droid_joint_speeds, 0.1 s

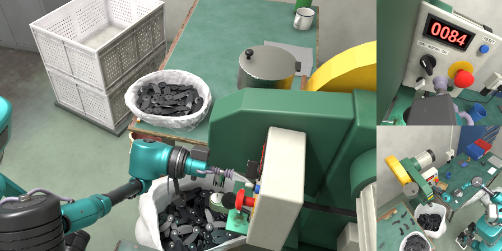R joints 132 -2 -129 89 16 -79 92, 609 97 1072, 100 0 -1, 0 -82 58, 40. Torso joints 408. Camera 623 -314 1644, -17 66 -73, 97 26 0

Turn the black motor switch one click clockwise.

[-0.25, 0.02, 0.20, -0.42, -0.21, 0.21, -0.23, 0.00, -0.005]
